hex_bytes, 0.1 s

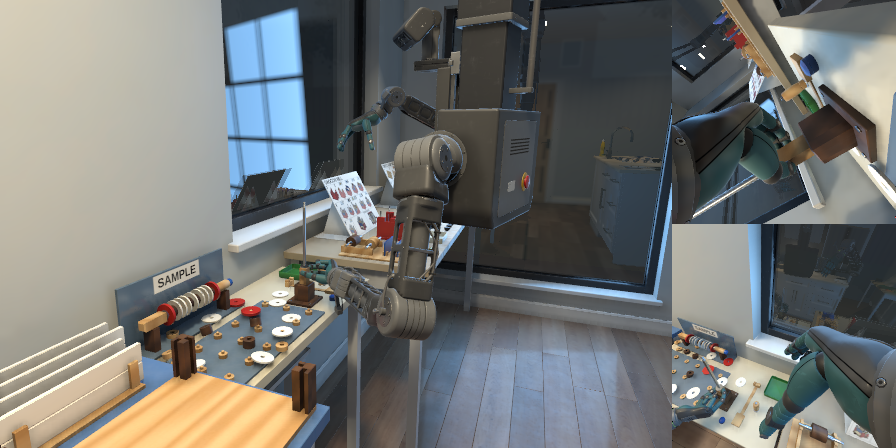R 69 77 1593, -15 91 -39, -94 0 35, 96, tips 15 -12 123, 21 106 124, 4 106 125, -13 107 122. L -94 460 1374, -91 2 42, -42 1 -91, 18, tips 15 -30 124, 25 -63 125, 8 -63 125, -11 -43 56. Base. Camera 557, 0 22 98, 100 0 0

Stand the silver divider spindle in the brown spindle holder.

8008008008008008000008008008008008008008008008008008008008297FC7F8800800800F98800800800800800800800800800800800800800800800
